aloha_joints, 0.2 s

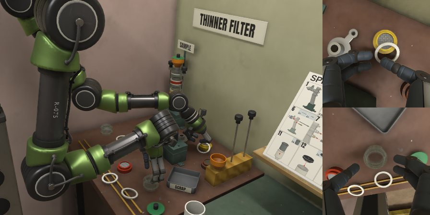R joints 2 -19 124 40 -96 106, 349 -159 61, 0 0 -100, -17 -99 0, 64, tips 0 -41 140, 12 40 141, -12 40 141. L joints -29 23 70 11 -50 123, 656 -53 45, 41 20 -89, 33 -94 -6, 14, tips 0 16 130, 12 -15 130, -12 -15 131. Torso joints 659. Base. Camera -112 -847 695, 52 74 -42, 83 -56 5
[-0.501, 0.397, 1.222, 0.188, -0.874, 2.151, 0.11, 0.000, 0.016, 0.130, 0.012, -0.015, 0.130, -0.012, -0.015, 0.131, 0.028, -0.326, 2.156, 0.694, -1.682, 1.846, 0.51, 0.000, -0.041, 0.140, 0.012, 0.040, 0.141, -0.012, 0.040, 0.141, 0.659, 0.000, 0.000, 0.000]

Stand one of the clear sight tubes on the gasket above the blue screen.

[-0.508, 0.402, 1.190, 0.146, -0.838, 2.204, 0.11, 0.000, 0.016, 0.130, 0.012, -0.015, 0.130, -0.012, -0.015, 0.131, 0.029, -0.326, 2.156, 0.694, -1.682, 1.846, 0.50, 0.000, -0.040, 0.140, 0.012, 0.040, 0.141, -0.012, 0.039, 0.141, 0.659, 0.000, 0.000, 0.000]
